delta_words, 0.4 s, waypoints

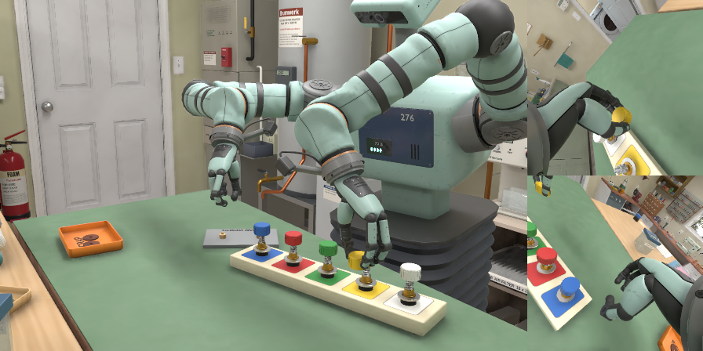R -63 283 943, 16 98 -8, -43 0 -90, 15, tips 14 20 91, 14 59 92, 5 37 62. L 138 289 705, 0 100 -1, -60 0 80, 22, tips 12 -20 104, 20 -54 106, 5 -55 105. Base. Camera 1263, 0 23 97, 100 0 0

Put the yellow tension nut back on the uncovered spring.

R right 0 open 1t500499500i500500500m500500500 L right 24 up 4 away 69 ccw 9 close 15t503485496i498509497m500505498 B500500500
